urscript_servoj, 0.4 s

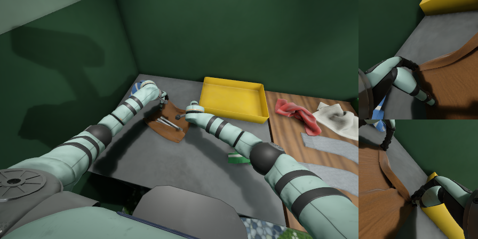R joints 61 4 -63 57 20 -68 92, 592 75 802, 24 2 -97, 97 9 24, 0, tips 12 36 104, 18 43 106, 3 40 104. L joints 42 31 -25 69 50 -70 39, 616 256 794, -4 0 -100, -100 7 4, 81, tips 12 10 103, 18 -89 104, 3 -90 105. Torso joints 264. Base. Head 14 49. Camera 121 21 1381, 56 16 -81, 25 -97 -2
servoj([1.0586, 0.0613, -1.0926, 0.9927, 0.3518, -1.1890, 1.6118]) # right
rq_move(255) # right
set_thumb([0.012, 0.036, 0.104]) # right
set_index([0.018, 0.043, 0.106]) # right
set_middle([0.003, 0.040, 0.104]) # right
servoj([0.7247, 0.5400, -0.4279, 1.2080, 0.8667, -1.2221, 0.6720]) # left
rq_move(0) # left
set_thumb([0.012, 0.010, 0.103]) # left
set_index([0.018, -0.089, 0.104]) # left
set_middle([0.003, -0.090, 0.105]) # left
set_torso([0.264])
set_base([0.000, 0.000, 0.0000])
set_head([0.2498, 0.8484])

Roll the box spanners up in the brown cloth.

servoj([1.0403, 0.1013, -1.1138, 1.0656, 0.3660, -1.2243, 1.6402]) # right
set_thumb([0.017, 0.069, 0.084]) # right
set_index([0.015, 0.019, 0.093]) # right
set_middle([0.005, 0.031, 0.099]) # right
servoj([0.7291, 0.5370, -0.4295, 1.1951, 0.8724, -1.2208, 0.6651]) # left
set_thumb([0.013, 0.010, 0.104]) # left
set_index([0.018, -0.090, 0.104]) # left
set_middle([0.004, -0.091, 0.105]) # left
set_base([0.000, 0.000, -0.0001])
set_head([0.2478, 0.8480])
